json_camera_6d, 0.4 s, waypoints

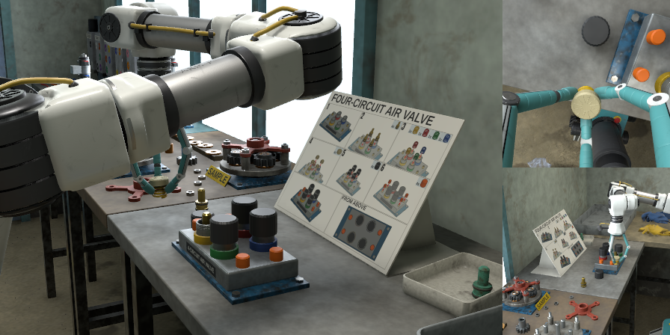R -170 35 1169, 0 97 26, 20 25 -95, 23, tips 0 -18 199, 15 9 199, -15 9 199. Camera 433, 0 -97 -25
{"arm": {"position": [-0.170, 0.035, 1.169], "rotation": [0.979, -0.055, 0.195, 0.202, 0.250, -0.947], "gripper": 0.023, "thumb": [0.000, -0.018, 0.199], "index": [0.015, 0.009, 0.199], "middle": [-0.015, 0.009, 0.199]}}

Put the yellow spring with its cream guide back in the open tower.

{"arm": {"position": [-0.128, 0.015, 1.115], "rotation": [0.979, -0.054, 0.194, 0.202, 0.247, -0.948], "gripper": 0.008, "thumb": [0.000, -0.010, 0.196], "index": [0.003, 0.003, 0.195], "middle": [-0.003, 0.002, 0.195]}}
